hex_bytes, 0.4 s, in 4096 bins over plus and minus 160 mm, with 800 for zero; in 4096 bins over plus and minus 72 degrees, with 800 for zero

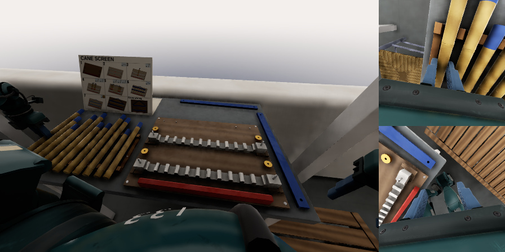R 335 287 78, -1 100 0, 69 1 -72, 61. L -635 408 388, -1 100 0, 99 0 -13, 20. Base. Head 22 42. Camera 425, 0 67 74, 100 0 0

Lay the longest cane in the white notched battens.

80080080080080080071180B801746800800800FFF800800800800800
